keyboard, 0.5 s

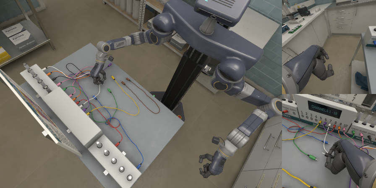R -176 940 575, 27 91 -32, -71 -4 -70, 1, tips 17 35 106, 18 57 108, 7 44 63, -10 41 57, -22 41 52. L 382 852 61, -42 91 6, 13 0 99, 10, tips 17 -29 107, 17 -65 108, 6 -43 74, -10 -40 66, -21 -39 60. Base. Camera 982, 9 88 47, 100 -10 0

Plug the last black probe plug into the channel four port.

R> d14 r19 s50 k1 e20 j2 x1 ring 0 1 -1 little 0 1 -1
